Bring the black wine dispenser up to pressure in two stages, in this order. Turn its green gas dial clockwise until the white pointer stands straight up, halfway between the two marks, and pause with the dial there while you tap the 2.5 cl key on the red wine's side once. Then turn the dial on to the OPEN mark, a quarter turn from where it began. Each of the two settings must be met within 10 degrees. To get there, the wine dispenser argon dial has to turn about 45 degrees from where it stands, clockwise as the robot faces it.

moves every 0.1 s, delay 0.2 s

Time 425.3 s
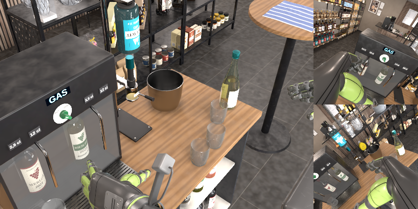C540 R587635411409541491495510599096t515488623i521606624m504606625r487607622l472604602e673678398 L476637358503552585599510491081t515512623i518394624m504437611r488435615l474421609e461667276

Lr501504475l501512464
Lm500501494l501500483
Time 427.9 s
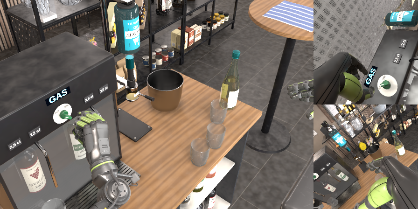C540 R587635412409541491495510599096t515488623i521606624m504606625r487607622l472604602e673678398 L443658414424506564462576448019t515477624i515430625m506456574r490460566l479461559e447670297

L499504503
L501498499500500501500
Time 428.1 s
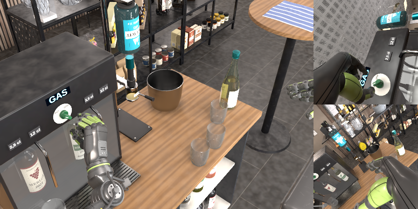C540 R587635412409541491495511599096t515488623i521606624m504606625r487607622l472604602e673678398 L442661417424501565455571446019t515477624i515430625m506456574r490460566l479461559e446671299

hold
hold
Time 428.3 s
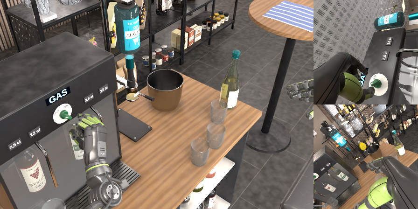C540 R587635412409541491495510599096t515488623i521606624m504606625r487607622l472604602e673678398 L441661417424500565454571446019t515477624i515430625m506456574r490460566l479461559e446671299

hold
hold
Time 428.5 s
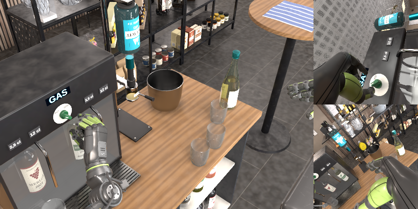C540 R587635412409541491495510599096t515488623i521606624m504606625r487607622l472604602e673678398 L441661417424500565454571446019t515477624i515430625m506456574r490460566l479461559e446671299

L502497498
hold
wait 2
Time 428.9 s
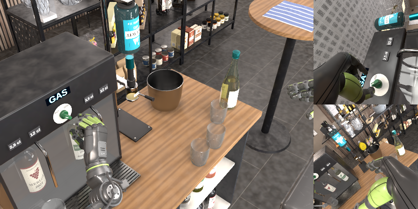C540 R587635412409541491495510599096t515488623i521606624m504606625r487607622l472604602e673678398 L442661417424500565454571446019t515477624i515430625m506456574r490460566l479461559e446671298

L494499506t500495500i500504500
L487499513
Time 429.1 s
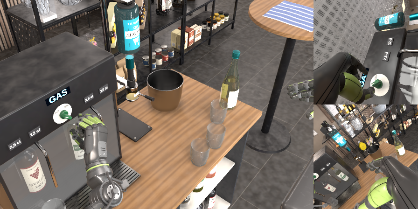C540 R587635412409541491495510599096t515488623i521606624m504606625r487607622l472604602e673678398 L442661417424500565454571446019t515477624i515430625m506456574r490460566l479461559e446671298

L486499514500501500500i500504500
L488499511t500496500i500504500
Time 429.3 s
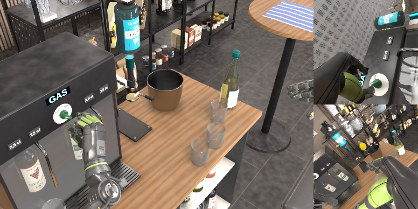C540 R587635411409541491495510599096t515488623i521606624m504606625r487607622l472604602e673678398 L439661420424500565454571446014t515474624i515432625m506456574r490460566l479461559e445672301

L492499506i500504500
L496499503t500497500i500504500
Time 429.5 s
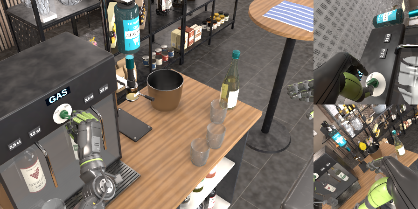C540 R587635412409541491495511599096t515488623i521606624m504606625r487607622l472604602e673678398 L436661423425500566454571446012t515472624i515434625m506456574r490460566l479461559e444674303

L499498501t500497500i500504500
Lt499497500i500504500
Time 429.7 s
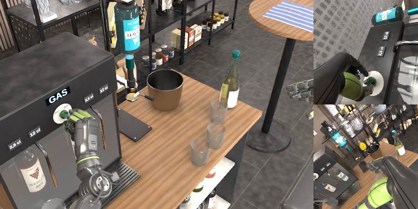C540 R587635412409541491495511599096t515488623i521606624m504606625r487607622l472604602e673678398 L434661424425500566454571446008t515470624i515436625m506456574r490460566l479461559e444674304

Lt500497500i501504500
Lt500497500i501505500
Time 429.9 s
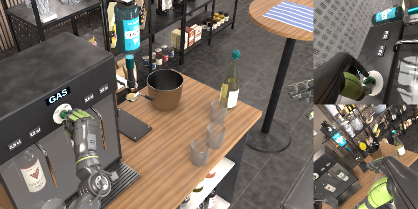C540 R587635412409541491495510599096t515488623i521606624m504606625r487607622l472604602e673678398 L434661424425500566454571446005t515468624i515438625m506456574r490460566l479461559e444674304

Lt500496500i500505500
Li500505500
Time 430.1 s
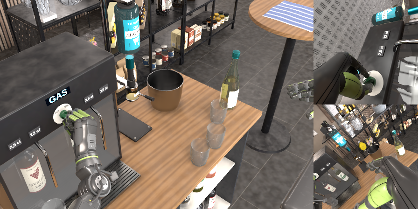C540 R587635412409541491495510599096t515488623i521606624m504606625r487607622l472604602e673678398 L434661424425500566454571446003t515466624i516441625m506456574r490460566l479461559e444674304

Lt500496500i499500500
Lt500497499i501505498
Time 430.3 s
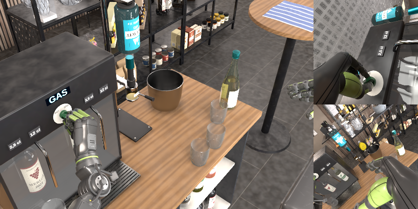C540 R587635412409541491495511599096t515488623i521606624m504606625r487607622l472604602e673678398 L434661424425500566454571446000t515465624i516443626m506456574r490460566l479461559e444674304

Lt502486495i503515494m500500498r500500498l500500498
L501499499499500501500t503477490i505525489m500500497r500500497
L501499499494500506500t503474488i505528486l501500497
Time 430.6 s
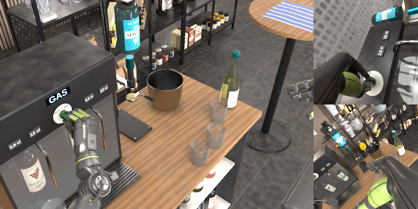C540 R587635412409541491495511599096t515488623i521606624m504606625r487607622l472604602e673678398 L434661424425500566454571446000t515463624i516443625m506456574r490460566l479461559e444674304

L501499499487500512500m500500497r500500497
L501499498479500518500m500500497r500500497l501499497e511471489
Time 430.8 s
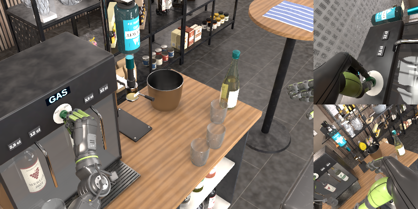C540 R587635412409541491495511599096t515488623i521606624m504606625r487607622l472604602e673678398 L434661424425500566451567444000t516462624i516445625m506456572r490460564l479461557e444673303

L500499498474500522500m500500497
L500498498473500523500m500500497r500500497l500500498
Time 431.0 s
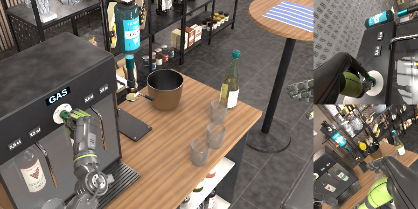C540 R587635412409541491495510599096t515488623i521606624m504606625r487607622l472604602e673678398 L434661424424500565443551435000t516462623i517444625m506456570r490460562l479461556e446668301

L501498498475500522500m500500497r500500497l500500498
L501498499481500517500
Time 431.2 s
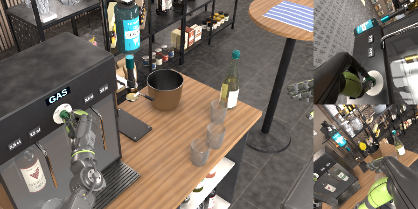C540 R587635412409541491495511599096t515488623i521606624m504606625r487607622l472604602e673678398 L434661424424500565437526427000t516462623i517444625m506456568r490460561l479460555e451657299

L501498499488500511500m500500497r500499497l500499498
L501498498494500505500
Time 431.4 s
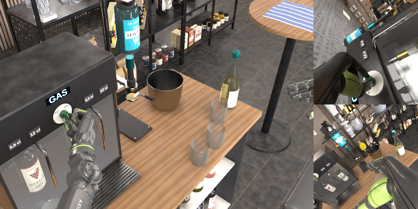C540 R587635412409541491495511599096t515488623i521606624m504606625r487607622l472604602e673678398 L434661424424500565435505424000t516462624i517445625m506456567r490460559l479460553e456646300

hold
Lm500499498r500499499l500499499
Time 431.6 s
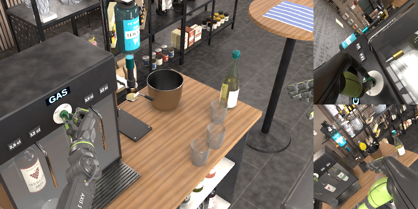C540 R587635412409541491495511599096t515488623i521606624m504606625r487607622l472604602e673678398 L434661424424500566434498424000t516462624i517445625m506456565r490460557l479460552e459643300

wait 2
Lr499498499
hold
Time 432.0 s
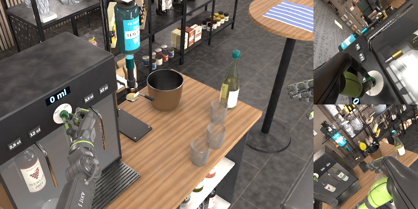C540 R587635412409541491495511599096t515488623i521606624m504606625r487607622l472604602e673678398 L434661424424500566434498424000t516462624i517445625m506455563r490458556l478459551e459643300

L500498497
hold
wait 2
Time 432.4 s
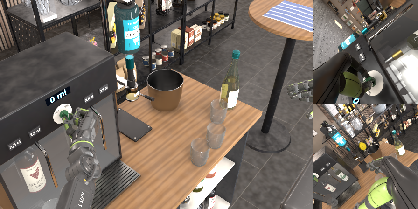C540 R587635412409541491495511599096t515488623i521606624m504606625r487607622l472604602e673678398 L434661424425500566434498425000t516462623i517444625m506455563r490457556l478458551e459643300

L501498497t502481493i503521491
Lt501494498i501507498
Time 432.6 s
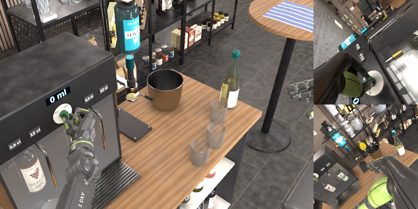C540 R587635412409541491495511599096t515488623i521606624m504606625r487607622l472604602e673678398 L434661424425500566434498425000t516462623i517444625m506455563r490457556l478458551e459643300

L502498496t500501500i500499500
Lt500503500i499497500
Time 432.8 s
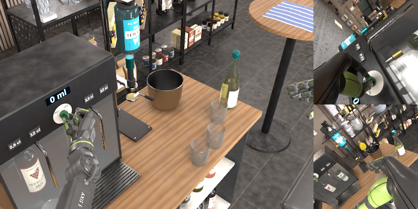C540 R587635412409541491495511599096t515488623i521606624m504606625r487607622l472604602e673678398 L434661424425500566434498425000t516462624i517444626m506455563r490457556l478458551e459643300

L503498496t500505500i499496499
L505498495t500514500i499488499m500502503r500502504l500501502
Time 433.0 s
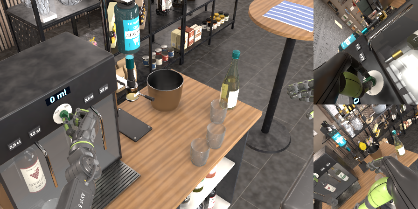C540 R587635412409541491495511599096t515488623i521606624m504606625r487607622l472604602e673678398 L434661423424500565435499424000t516463624i517441626m506455563r490457556l478458551e459643300

L507499494t499512501i498487499m500501503r500501504l501502505
L508499492i499490500m500501507r500502507l500501504
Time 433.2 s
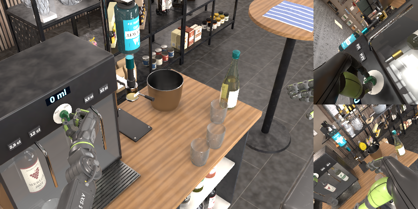C540 R587635412409541491495510599096t515488623i521606624m504606625r487607622l472604602e673678398 L435661422424500565435498424006t516468624i516437625m506455564r490458557l478459552e460642299

L505499484500499500500i499497500m500500506
L499499476500497500500i500501500m500500506r500500503l500500502
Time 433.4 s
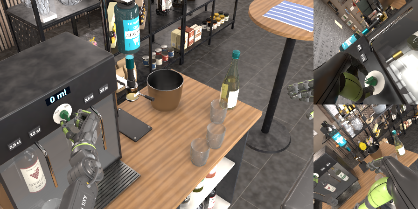C540 R587635412409541491495510599096t515488623i521606624m504606625r487607622l472604602e673678398 L436661421424500565435498424018t515476624i515428625m506456567r490459560l478460555e461642298

L487498468500494500500i500502500m500500505r500500502
L476498462500492500500m500500502r500500502
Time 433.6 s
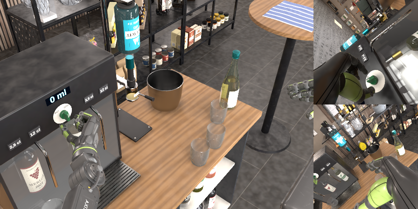C540 R587635412409541491495511599096t515488623i521606624m504606625r487607622l472604602e673678398 L436661416423500564436498423019t515477625i515428625m506457571r490460563l478460556e463642293

L469499460501491500500m500500502r500500502l500500502
L465499462501490500500r500500502
